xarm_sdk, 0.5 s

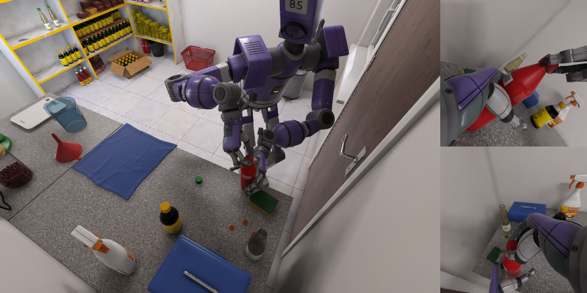R 471 -346 1078, 35 47 -81, 73 -68 -8, 20, tips 15 29 124, 24 64 125, 5 64 125, -10 42 56. L 475 -368 966, 19 -97 -14, -98 -19 0, 87, tips 15 4 124, 21 -98 126, 4 -97 125, -12 -98 122. Camera 841 -563 1632, -62 20 -76, 30 95 0
right.set_servo_cartesian([470.7, -345.8, 1077.6, -174.6, -35.6, 43.8])
right.set_gripper_position(175)
right.move_thumb(15.4, 29.2, 124.0)
right.move_index(23.6, 63.6, 125.3)
right.move_middle(5.1, 64.5, 124.8)
right.move_ring(-10.1, 42.2, 55.7)
left.set_servo_cartesian([474.6, -367.8, 966.3, -179.3, -82.0, -79.6])
left.set_gripper_position(767)
left.move_thumb(14.6, 3.9, 124.4)
left.move_index(20.9, -98.4, 125.5)
left.move_middle(3.8, -97.0, 125.0)
left.move_ring(-12.3, -97.8, 121.7)

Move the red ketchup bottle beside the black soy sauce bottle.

right.set_servo_cartesian([470.7, -346.0, 1080.1, -174.6, -35.6, 43.8])
right.set_gripper_position(42)
right.move_thumb(19.1, 61.0, 110.5)
right.move_index(21.7, 48.1, 120.1)
right.move_middle(5.2, 49.8, 118.8)
right.move_ring(-10.1, 41.8, 56.4)
left.set_servo_cartesian([466.5, -329.2, 973.6, -179.5, -82.1, -79.3])
left.set_gripper_position(764)
left.move_thumb(14.6, 4.3, 124.3)
left.move_index(20.7, -97.5, 125.6)
left.move_middle(3.9, -97.4, 124.9)
left.move_ring(-12.2, -98.1, 121.7)
